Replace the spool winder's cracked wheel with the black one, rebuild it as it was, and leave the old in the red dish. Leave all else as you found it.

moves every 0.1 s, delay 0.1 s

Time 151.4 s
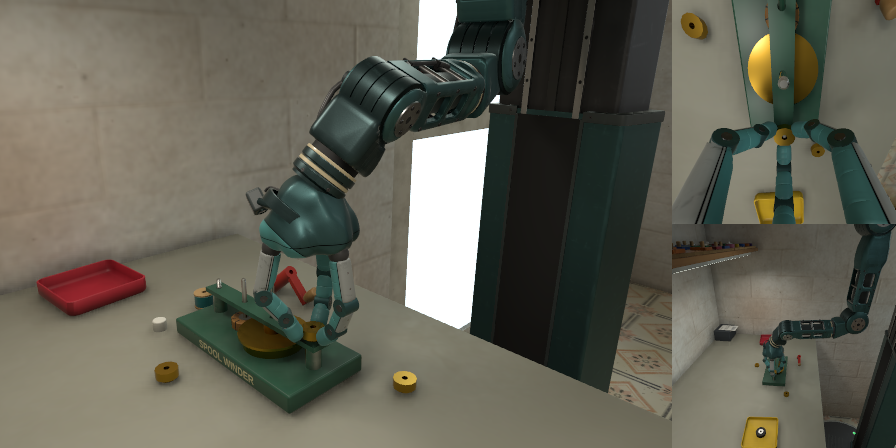C518 R494566369500600500588500547020t500482653i516509652m485509652e551499428

R500498501499480500500t500501500i499500500m501500500
R500498501500502500500t500499500i501500500m499500500
R500499501500524500500t500498500i501501500m499501500
R500499500500538500500t500498499i502501499m498501499
R500499500500549500500t500498500i503501500
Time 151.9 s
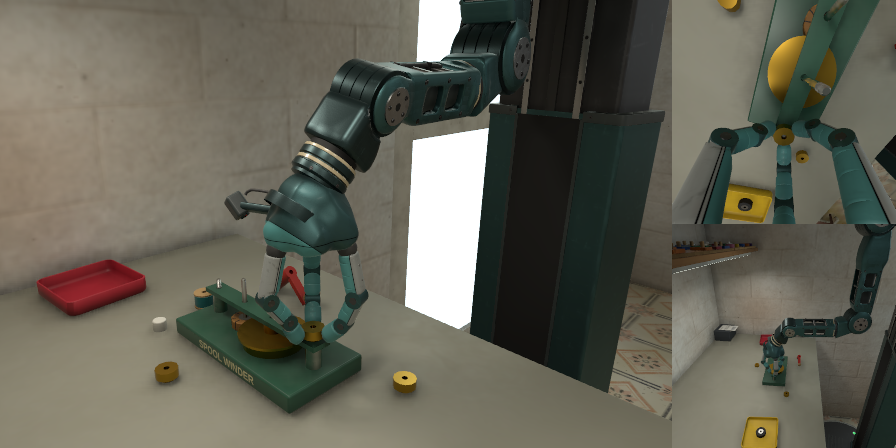C518 R494566370501600500593499536025t500479653i518510652m483510652e551499427

R500499499500557500500t500497500m497502500
R499500499500562501500
R499500498500563501500t500501500m499500501
R499500498500563500500t500506499i496498500m504498500
R500500499500563499500
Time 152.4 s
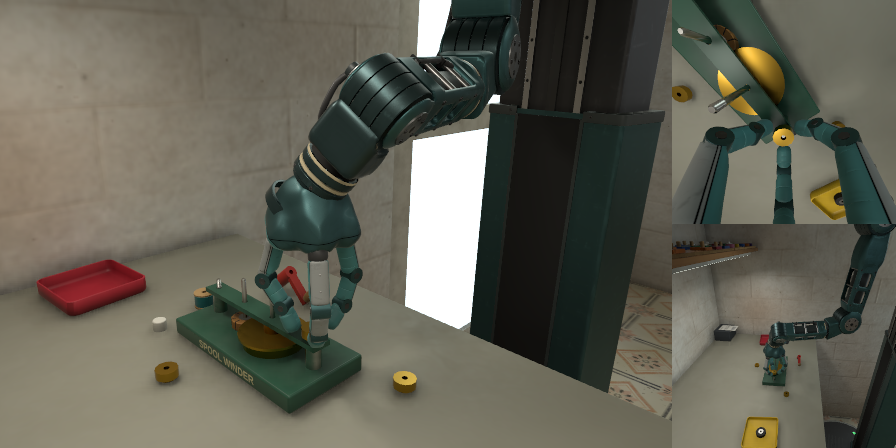C518 R494566369499600499584500446029t500477653i520511652m480511653e542497414

R500500500501548499500t500506500m505497500
R500501500501524499500t500500499i496498500m504498500
R500502500500491499500t500503498i497498498m503498498
R501501499500461499500t500506497i492495496m507496496
R501501500500442500500t500510496i488493494m510494494
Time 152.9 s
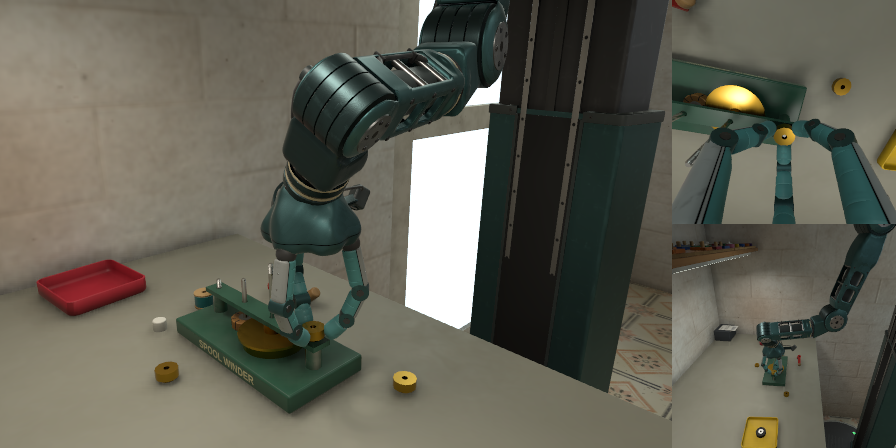C518 R493566369500600500556500417022t500480652i517510653m484509652e540496410

R501500500500437500500i489494495
R501500500499436500500
R501500500499436500500
R501500501499440501500
R501500501499448501500
